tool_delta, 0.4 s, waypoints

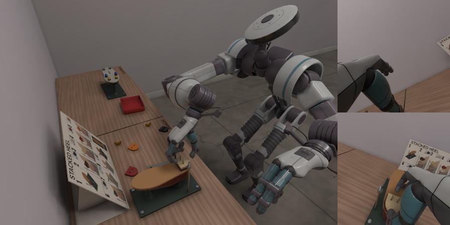R 41 611 582, 9 97 -23, -90 -1 -43, 34, tips 22 20 142, 23 96 144, 9 55 88. L 232 481 315, -50 78 -37, 63 62 47, 119, tips 21 14 152, 30 -130 154, 6 -130 154. Base. Camera 761, -2 56 83, 100 3 0

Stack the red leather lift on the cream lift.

R464555449497497510501t500499500i500501500m500500505 L500500500t500500500i500500500m500500500 B500500500
